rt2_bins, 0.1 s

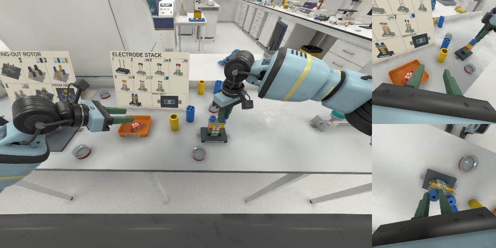R 533 -154 132, 0 0 -100, -51 86 0, 23. L 496 218 180, 57 -59 -57, -72 -70 0, 48. Base. Head 0 49. Camera 173 0 499, 66 0 -75, 0 -100 0

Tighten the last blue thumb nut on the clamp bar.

0 128 128 128 128 128 128 255 128 128 128 128 128 128 144 128 128 128 128 128
